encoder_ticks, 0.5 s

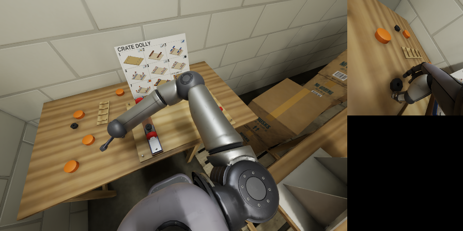R joints 98 10 64 104 -129 -59 92, 455 129 34, 0 0 -100, 94 35 0, 28, tips 13 11 105, 13 67 106, 5 37 62, -9 34 55. Torso joints 734. Base. Head -23 57. Camera 115 -28 593, 50 -21 -84, -39 -92 0
3165,2160,2782,3233,579,1374,3092,28,13,11,105,13,67,106,5,37,62,-9,34,55,734,0,0,2048,1788,2699

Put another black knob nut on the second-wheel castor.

3143,2150,2764,3219,552,1385,3105,15,13,19,105,13,56,106,5,37,62,-9,34,55,734,0,0,2048,1788,2699
